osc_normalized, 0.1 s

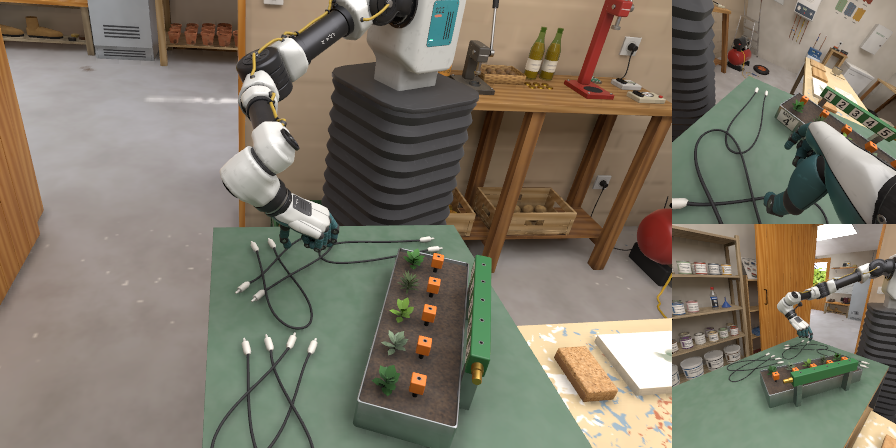R 322 -527 98, -17 19 -97, 53 84 7, 46, tips 15 4 123, 15 86 121, 6 44 75, -10 41 67, -21 39 60. Base. Camera 1024 -1020 701, -66 52 -54, 57 82 9

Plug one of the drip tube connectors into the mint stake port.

[-0.129, -0.054, -0.053, -0.002, 0.029, 0.099, 0.37, 0.007, 0.022, -0.032, 0.006, -0.019, 0.002, 0.000, 0.000, 0.000, 0.000, 0.000, 0.000, 0.000, 0.000, 0.000, 0.000, 0.000, 0.000]
